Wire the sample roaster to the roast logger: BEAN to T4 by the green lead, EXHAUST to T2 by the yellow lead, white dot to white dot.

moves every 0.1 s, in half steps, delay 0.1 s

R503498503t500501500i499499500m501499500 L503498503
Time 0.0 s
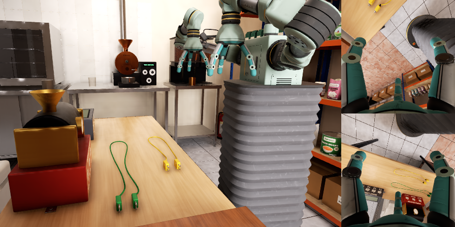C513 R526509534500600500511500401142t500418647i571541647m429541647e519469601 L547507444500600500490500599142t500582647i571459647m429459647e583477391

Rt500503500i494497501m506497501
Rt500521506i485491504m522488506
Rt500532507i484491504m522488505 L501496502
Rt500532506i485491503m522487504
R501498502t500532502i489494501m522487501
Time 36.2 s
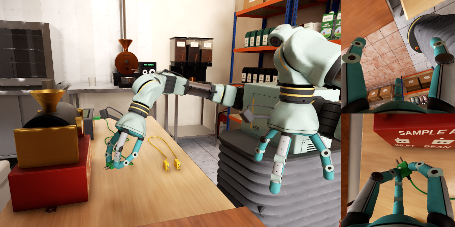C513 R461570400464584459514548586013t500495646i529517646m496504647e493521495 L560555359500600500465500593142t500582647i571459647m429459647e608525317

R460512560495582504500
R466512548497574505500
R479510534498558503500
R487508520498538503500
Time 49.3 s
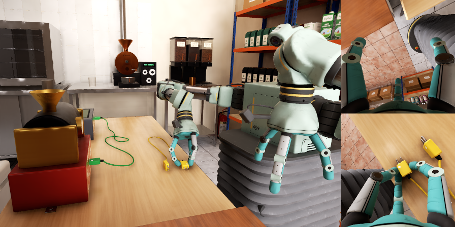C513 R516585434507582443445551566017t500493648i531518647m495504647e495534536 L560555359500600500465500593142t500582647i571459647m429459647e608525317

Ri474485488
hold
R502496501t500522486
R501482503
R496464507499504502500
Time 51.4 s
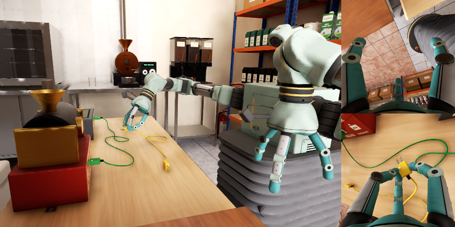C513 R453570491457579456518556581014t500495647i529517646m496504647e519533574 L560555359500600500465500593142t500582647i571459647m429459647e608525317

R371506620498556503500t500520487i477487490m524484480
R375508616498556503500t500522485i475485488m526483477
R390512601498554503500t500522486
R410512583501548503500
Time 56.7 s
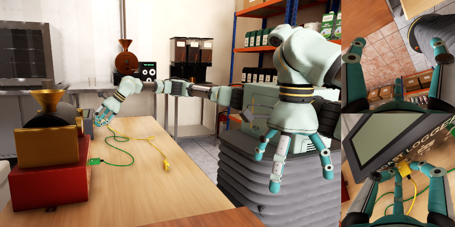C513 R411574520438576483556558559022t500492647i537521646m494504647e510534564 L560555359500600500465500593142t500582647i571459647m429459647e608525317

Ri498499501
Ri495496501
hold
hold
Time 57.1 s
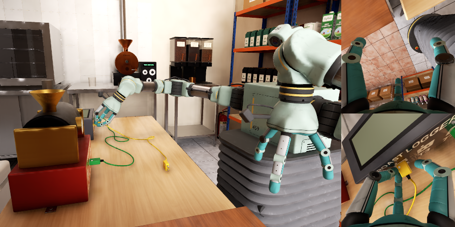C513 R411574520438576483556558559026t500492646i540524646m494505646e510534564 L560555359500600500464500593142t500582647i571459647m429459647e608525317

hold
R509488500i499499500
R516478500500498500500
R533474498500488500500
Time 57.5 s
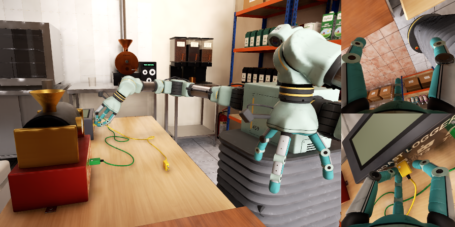C513 R411574520438576483556558559024t500492646i538522646m494505646e510534564 L560555359500600500465500593142t500582647i571459647m429459647e608525317

R553474491501476498500
R583474466502460497500
R610472438502448497500e536488538
R629474409501440494500
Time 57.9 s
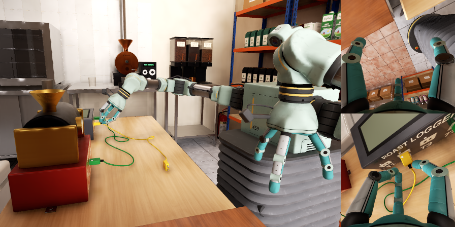C513 R420570518441577476548558566023t500492646i538522646m494505646e513533568 L560555359500600500465500594142t500582647i571459647m429459647e608525317

R636480393501436494500
R636486381503436495500
R632492375503434495500
R630496371503434495500
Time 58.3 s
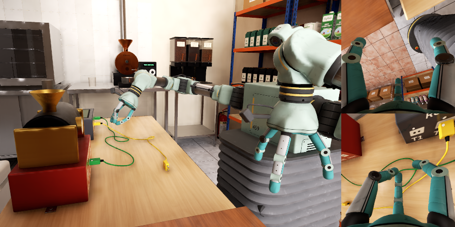C513 R440567501454579459525556579023t500492646i538522646m494505646e518532573 L560555359500600500465500593142t500582647i571459647m429459647e608525317

R628498370503434495500
R625498368503434495500
R623498367505436496500e458482451
R621496366505436496500
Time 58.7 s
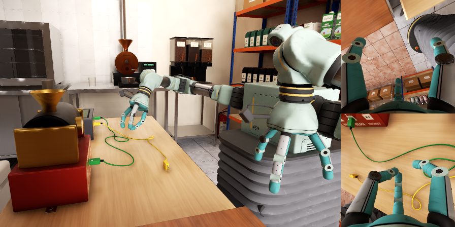C513 R460567481472581448498553584023t500492646i538522646m494505646e516531570 L560555359500600500465500593142t500582647i571459647m429459647e608525317

R619498365505436498500
R619502365505436498500
R618508364505434498500
R618518364504434497500
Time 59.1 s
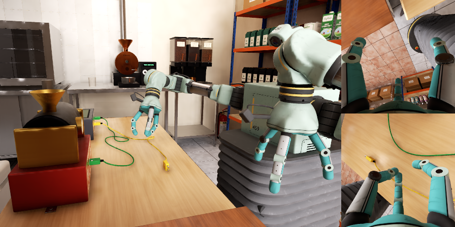C513 R479567459491583444470551581023t500492646i538522646m494505646e508528560 L560555359500600500465500593142t500582647i571459647m429459647e608525317

R614524367504436497500
R602530379503438499500
R586532397504442500500
R561528429503454499500
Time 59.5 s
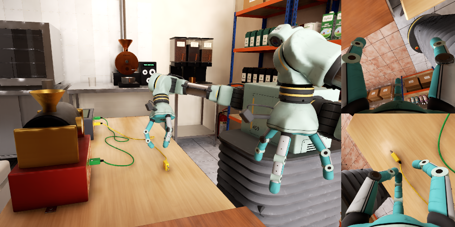C513 R496572439511584447445549567023t500492646i538522646m494505646e498528542 L560555359500600500465500593142t500582647i571459647m429459647e608525317

R538522457502468501500
R520512481500484500500
R508504493
hold
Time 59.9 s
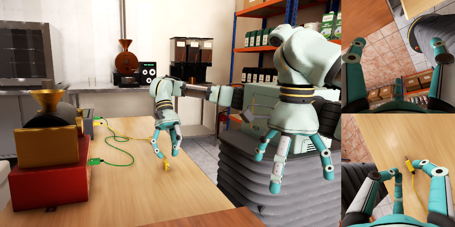C513 R502575432520585451434548557023t500492646i538522646m494505646e494529531 L560555359500600500465500593142t500582647i571459647m429459647e608525317

R502498501
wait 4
R500498504
hold
hold
hold
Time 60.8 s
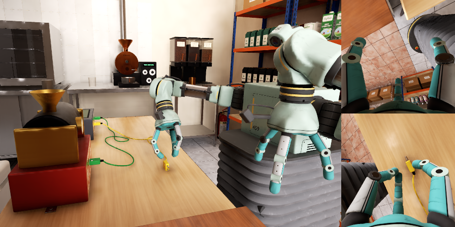C513 R502575432520585451433548557023t500492646i538522646m494505646e494530531 L560555359500600500465500593142t500582647i571459647m429459647e608525317

hold
R499512502
R497524501
R499534502e498514499
R505532503
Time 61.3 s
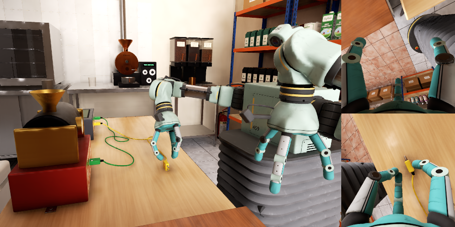C513 R502578432520585451433548557023t500492646i538522646m494505646e494530531 L560555359500600500465500593142t500582647i571459647m429459647e608525317

R513520505
R520506509
R526496510
R531492510
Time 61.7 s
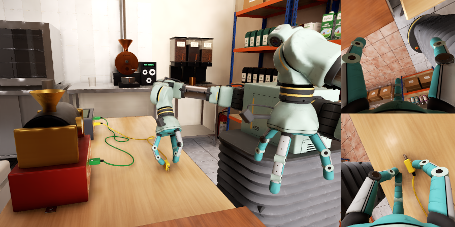C513 R504581432520585451434549557023t500492646i538522646m494505646e494532531 L560555359500600500465500593142t500582647i571459647m429459647e608525317

R535494511
R535498511
R533504511
R531506510
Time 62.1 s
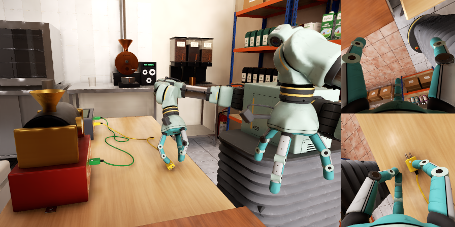C513 R508581434520585451433548557023t500492646i538522646m494505646e494531533 L560555359500600500465500593142t500582647i571459647m429459647e608525317

R518502508
R505494503
R488488498i498501501
R476484493i498502501
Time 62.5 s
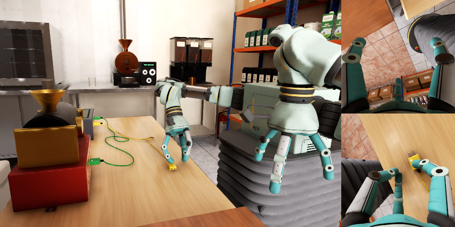C513 R511581435520585451433548557023t500492646i538521646m494505646e494532534 L560555359500600500465500593142t500582647i571459647m429459647e608525317

R470488492i499501500
R472492493
R480496495i501499500
Ri501499500
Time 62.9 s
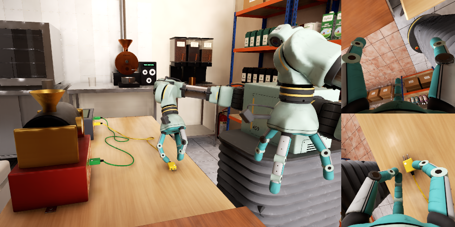C513 R507580433520585451433549557023t500492646i536522647m494505646e494531533 L560555359500600500465500593142t500582647i571459647m429459647e608525317

hold
R502498501
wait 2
R503504499495508502500
R504510497492518502500
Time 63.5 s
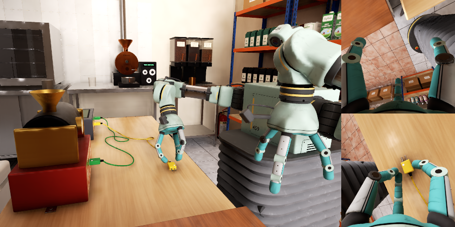C513 R506580433520585451434549557023t500492646i537521647m494505646e494531532 L560555359500600500465500593142t500582647i571459647m429459647e608525317

R504514497489524503500
R505514498489524503500
R504518500
R504520500
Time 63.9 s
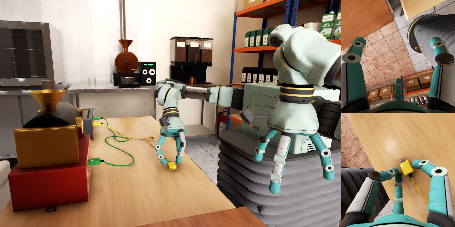C513 R506582432513582445439551561023t500492646i537521647m494505646e494533534 L560555359500600500465500593142t500582647i571459647m429459647e608525317

R502520501
R502514501
R502508501
Rm501498499
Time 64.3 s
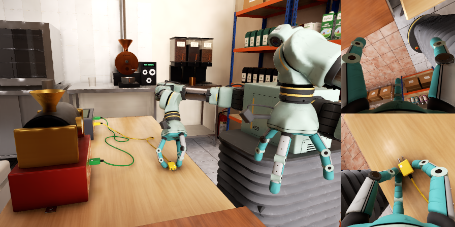C513 R506585432511582444441551562023t500492646i537521647m494504646e495536535 L560555359500600500464500593142t500582647i571459647m429459647e608525317

Rm501497499
Rm501496499
Rm501495498
Ri500501499m501498499
Rt500503500i496498500m502499501
Rt500504500
Rt500504500
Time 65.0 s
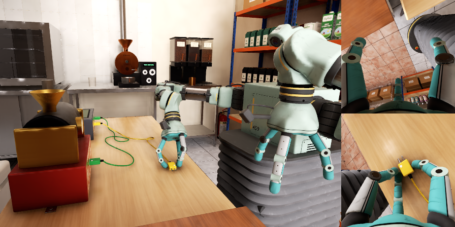C513 R506585432511582443441551562021t500492647i536520646m495503646e495536535 L560555359500600500465500593142t500582647i571459647m429459647e608525317

Ri496498500
Ri495498500
hold
Ri499500500
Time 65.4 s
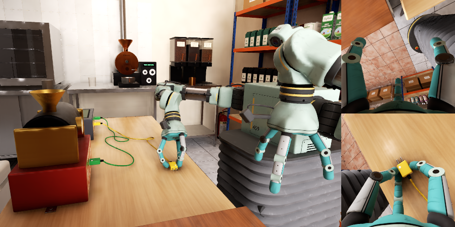C513 R506585432511582443441551562018t500492648i532518647m495504647e495536535 L560555359500600500465500593142t500582647i571459647m429459647e608525317

Rt500511494i490494497m511493493
Rt500519489i480488492m520488485
Rt500524484i472484487m526484477
Rt500523485i474485488m526484478
